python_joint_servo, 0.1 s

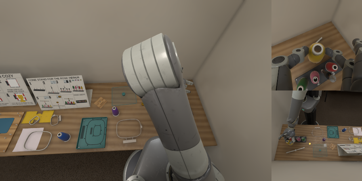R joints -72 37 -51 134 0 -19 138, 590 147 292, 69 -5 -72, -4 -100 3, 39, tips 0 -32 175, 30 98 175, 0 30 177, -30 103 173. Torso joints 906. Base. Head 26 57. Camera 3 187 982, 49 24 -84, 44 -90 0
arm.servo_j([-1.250, 0.648, -0.891, 2.347, 0.003, -0.332, 2.403])
arm.gripper.move(0.039)
arm.move_thumb(0.000, -0.032, 0.175)
arm.move_index(0.030, 0.098, 0.175)
arm.move_middle(0.000, 0.030, 0.177)
arm.move_ring(-0.030, 0.103, 0.173)
torso.move(0.906)
base.move(0.000, 0.000, 0.000)
head.move(0.450, 1.000)

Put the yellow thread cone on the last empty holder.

arm.servo_j([-1.237, 0.622, -0.953, 2.374, 0.027, -0.284, 2.368])
arm.gripper.move(0.024)
arm.move_thumb(0.000, -0.018, 0.172)
arm.move_middle(0.000, 0.011, 0.171)
arm.move_ring(-0.030, 0.108, 0.170)
